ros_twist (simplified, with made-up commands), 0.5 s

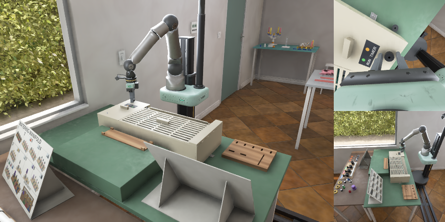R 455 -72 138, 0 0 -100, -86 -51 0, 38. Base. Camera 1563 928 688, -76 -51 -40, -54 84 -2

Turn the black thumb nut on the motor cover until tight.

twist: {linear: {x: 0.000, y: 0.000, z: -0.001}, angular: {x: 0.00, y: 0.00, z: 2.07}}
gripper: {position: 0.038}
cmd_vel: {linear: {x: 0.000, y: 0.000}, angular: {z: 0.000}}
